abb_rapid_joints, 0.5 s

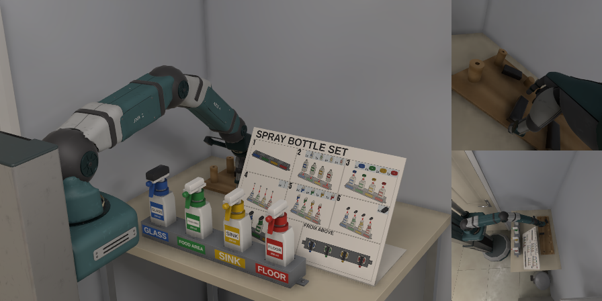R joints -7 76 54 13 9, 803 107 45, 0 9 -100, 100 -1 0, 51, tips 15 2 124, 15 92 125, 6 44 74. Torso joints 743. Base. Camera -714 -945 889, 74 55 -38, 58 -81 -4
MoveAbsJ [-6.7,76.4,53.8,12.6,8.9], vmax, fine, tool0;
g_MoveTo 50.7;
Set_thumb [15.4,2.1,124.4];
Set_index [15.5,91.9,125.1];
Set_middle [6.1,43.7,74.2];
Set_torso [743.5];
Set_base [0.0,0.0,0.0];

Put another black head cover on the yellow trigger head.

MoveAbsJ [-6.7,78.6,51.9,12.2,8.9], vmax, fine, tool0;
g_MoveTo 42.9;
Set_thumb [15.4,7.1,124.4];
Set_index [15.5,85.9,125.1];
Set_middle [6.1,43.6,73.8];
